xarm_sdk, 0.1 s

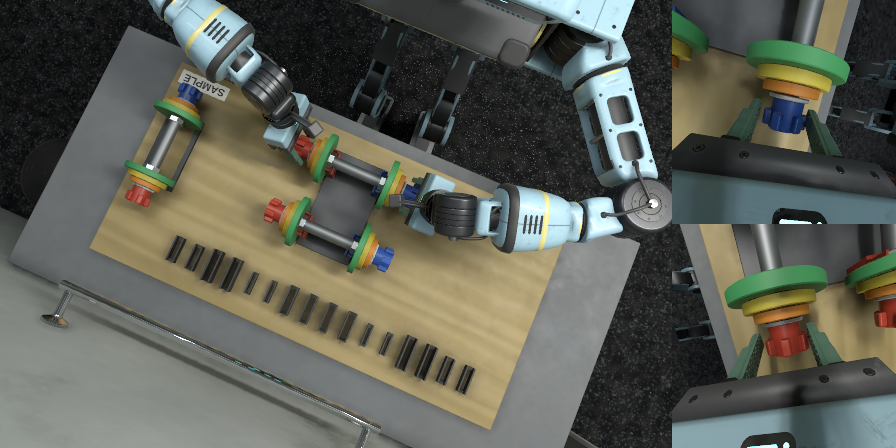R 426 -154 85, 14 34 -93, 99 0 15, 58. L 433 101 84, -19 -34 -92, -98 0 20, 58. Base. Camera 664 36 1160, -10 -5 -99, -40 92 -1
right.set_servo_cartesian([426.0, -153.6, 85.0, 170.9, -19.3, 93.2])
right.set_gripper_position(448)
left.set_servo_cartesian([433.2, 100.9, 83.7, 167.7, -19.5, -85.9])
left.set_gripper_position(451)
base.move(0.0, 0.0, 0.0)

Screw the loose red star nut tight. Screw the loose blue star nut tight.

right.set_servo_cartesian([431.6, -152.9, 56.6, 171.1, -19.3, 93.2])
left.set_servo_cartesian([424.1, 100.3, 48.7, 167.7, -19.5, -85.8])
left.set_gripper_position(449)
base.move(0.2, 0.0, 0.0)
